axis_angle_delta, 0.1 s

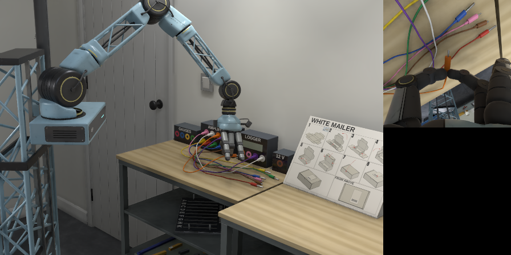R 683 212 88, -2 -22 -98, 20 -96 21, 0, tips 0 -12 158, 30 114 166, 0 10 160, -30 117 163. Base. Camera 548 -1797 757, -1 97 -26, 100 1 1

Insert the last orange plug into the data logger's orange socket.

position: -0.8 5.0 0.7; rotation: -0.06 -0.19 0.98 15.8; thumb: 0.0 0.3 -0.1; index: 0.0 0.5 -0.5; middle: 0.0 -0.5 -0.3; ring: 0.0 0.0 0.0
base: 0.0 0.0 0.0
